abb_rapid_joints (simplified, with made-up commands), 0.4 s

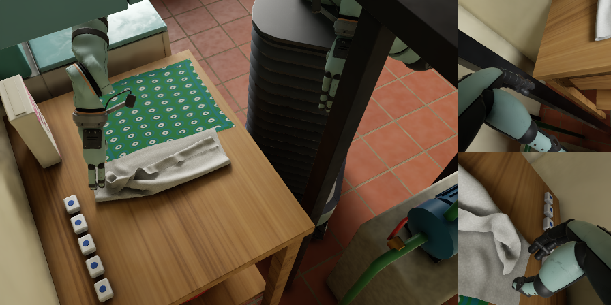R joints 29 59 -37 86 62 -45 17, 542 -367 33, 10 -13 -99, 92 38 4, 37, tips 13 15 105, 17 65 105, 3 64 105. L joints 8 5 -53 143 88 153 154, 275 51 145, 0 0 -100, -100 0 0, 81, tips 13 10 103, 18 -89 104, 3 -89 105. Torso joints 258. Camera 904 21 783, -54 -16 -83, -28 96 0
T_ROB_R: MoveAbsJ [29.5,58.8,-36.7,85.9,61.7,-44.8,16.5], v10, fine, tool0;
T_ROB_R: g_MoveTo 37.3;
T_ROB_R: Set_thumb [12.5,14.6,104.6];
T_ROB_R: Set_index [17.4,64.6,105.0];
T_ROB_R: Set_middle [3.4,64.4,105.2];
T_ROB_L: MoveAbsJ [8.2,5.1,-52.6,142.8,87.6,152.6,154.1], v10, fine, tool0;
T_ROB_L: g_MoveTo 80.6;
T_ROB_L: Set_thumb [12.7,10.3,103.3];
T_ROB_L: Set_index [17.8,-89.0,104.3];
T_ROB_L: Set_middle [3.4,-89.5,105.3];
Set_torso [258.4];

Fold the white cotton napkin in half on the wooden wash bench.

T_ROB_R: MoveAbsJ [28.6,56.8,-37.1,83.3,58.6,-42.3,15.8], v60, fine, tool0;
T_ROB_R: Set_thumb [12.7,15.2,104.5];
T_ROB_R: Set_index [17.4,63.9,105.0];
T_ROB_R: Set_middle [3.5,64.2,105.1];
